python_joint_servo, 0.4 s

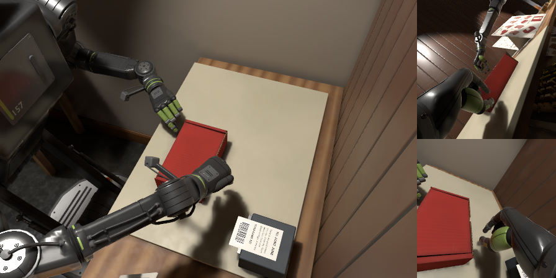R joints 77 24 -92 77 107 -33 -25, 540 43 109, -3 27 -96, 42 88 24, 1, tips 15 35 124, 16 60 126, 6 43 74, -10 40 66, -22 39 60. L joints -31 17 13 119 104 -44 -102, 352 197 49, 68 -34 -64, -35 62 -70, 4, tips 15 -33 124, 15 -61 126, 7 -44 75, -10 -40 66, -21 -39 60. Torso joints 435. Base. Camera 710 -359 895, -23 53 -81, 93 36 -3
right.servo_j([1.338, 0.417, -1.606, 1.339, 1.873, -0.584, -0.439])
right.gripper.move(0.001)
right.move_thumb(0.015, 0.035, 0.124)
right.move_index(0.016, 0.060, 0.126)
right.move_middle(0.006, 0.043, 0.074)
right.move_ring(-0.010, 0.040, 0.066)
right.move_little(-0.022, 0.039, 0.060)
left.servo_j([-0.549, 0.293, 0.232, 2.072, 1.812, -0.761, -1.788])
left.gripper.move(0.004)
left.move_thumb(0.015, -0.033, 0.124)
left.move_index(0.015, -0.061, 0.126)
left.move_middle(0.007, -0.044, 0.075)
left.move_ring(-0.010, -0.040, 0.066)
left.move_little(-0.021, -0.039, 0.060)
torso.move(0.435)
base.move(0.000, 0.000, 0.000)

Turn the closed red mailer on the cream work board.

right.servo_j([1.174, 0.322, -1.398, 1.031, 2.060, -0.928, -1.155])
right.gripper.move(0.005)
right.move_thumb(0.016, 0.033, 0.125)
right.move_index(0.015, 0.061, 0.126)
right.move_little(-0.021, 0.039, 0.060)
left.move_thumb(0.015, -0.033, 0.125)
left.move_middle(0.007, -0.043, 0.075)
left.move_ring(-0.010, -0.040, 0.067)
